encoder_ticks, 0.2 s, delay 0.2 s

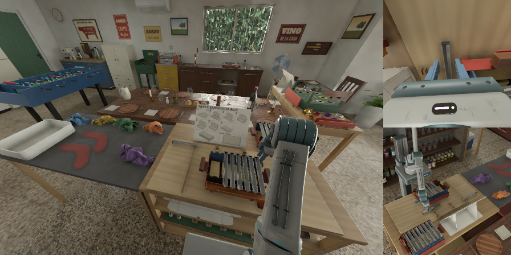R joints 11 46 -10 81 16 56 63, 632 -156 85, 0 11 -99, -100 2 0, 39. Torso joints 519. Base. Camera 9 167 726, 79 16 -59, 20 -98 0
2175,2571,1932,2975,2234,2686,2769,39,519,0,0,2048

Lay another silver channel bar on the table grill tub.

2186,2616,1939,2979,2244,2637,2750,39,519,0,0,2048
